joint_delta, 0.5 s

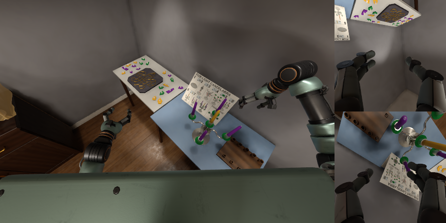R joints 13 59 108 62 -105 -66, 456 -454 1198, 11 0 -99, 14 99 2, 76, tips 0 -47 145, 12 46 147, -12 46 147. L joints -36 12 136 0 -24 -90, 450 241 1177, 96 -8 -25, 13 98 17, 68, tips 0 43 146, 12 -41 147, -12 -42 147. Torso joints 935. Base. Camera 120 -5 1683, 54 -1 -84, -2 -100 0

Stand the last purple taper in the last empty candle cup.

R493541474540510477502t500499500i500501500m500501500 L501498500501499497501t500500500i500500500m500500500
